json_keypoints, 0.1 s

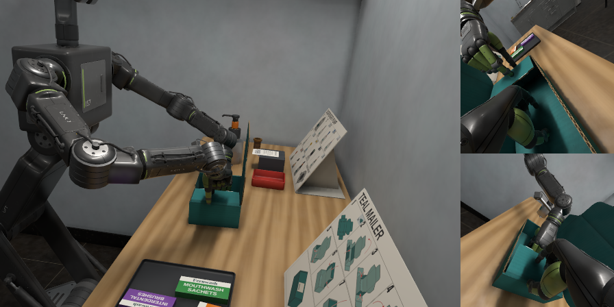R 496 -72 895, -2 18 -98, 6 98 18, 23, tips 15 20 124, 16 71 124, 7 44 69, -10 40 61, -21 40 56. L 493 43 817, -1 -1 -100, -6 100 -1, 30, tips 16 -14 124, 15 -76 125, 6 -43 70, -10 -41 62, -22 -40 56. Base. Camera 634 -1111 1394, -8 94 -32, 99 12 8
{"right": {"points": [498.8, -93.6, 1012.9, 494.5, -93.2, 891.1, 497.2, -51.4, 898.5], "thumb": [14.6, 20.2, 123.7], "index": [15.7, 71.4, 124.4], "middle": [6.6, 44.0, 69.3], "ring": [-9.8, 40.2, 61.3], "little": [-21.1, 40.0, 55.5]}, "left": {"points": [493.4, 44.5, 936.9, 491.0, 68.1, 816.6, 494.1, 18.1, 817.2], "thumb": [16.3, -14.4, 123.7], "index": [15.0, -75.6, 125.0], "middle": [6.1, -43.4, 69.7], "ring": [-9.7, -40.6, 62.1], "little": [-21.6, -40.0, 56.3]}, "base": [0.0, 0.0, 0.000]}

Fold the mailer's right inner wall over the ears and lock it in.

{"right": {"points": [496.2, -83.8, 1008.1, 494.3, -90.8, 886.7, 494.7, -51.7, 890.8], "thumb": [15.6, 23.2, 123.7], "index": [15.7, 72.4, 125.4], "middle": [6.6, 44.0, 67.3], "ring": [-9.8, 41.2, 60.2], "little": [-20.6, 40.3, 55.3]}, "left": {"points": [491.1, 47.6, 920.1, 488.7, 64.3, 800.0, 490.8, 29.3, 800.2], "thumb": [15.4, -19.8, 123.8], "index": [15.2, -72.9, 125.0], "middle": [6.2, -43.4, 69.8], "little": [-21.4, -40.0, 56.4]}}
